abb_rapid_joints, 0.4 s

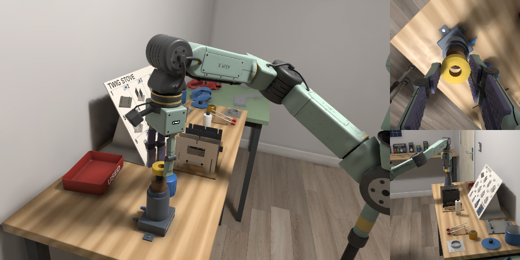R joints 54 115 -81 85 -66 100 3, 753 -62 178, 1 0 -100, 53 -85 0, 41. Torso joints 590. Camera 752 477 514, -11 -90 -41, -99 8 10
MoveAbsJ [53.6,114.9,-81.0,84.9,-65.8,100.0,3.3], vmax, fine, tool0;
g_MoveTo 40.9;
Set_torso [589.8];

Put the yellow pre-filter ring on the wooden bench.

MoveAbsJ [67.5,115.2,-74.3,99.4,-62.4,99.7,5.6], vmax, fine, tool0;
g_MoveTo 39.1;
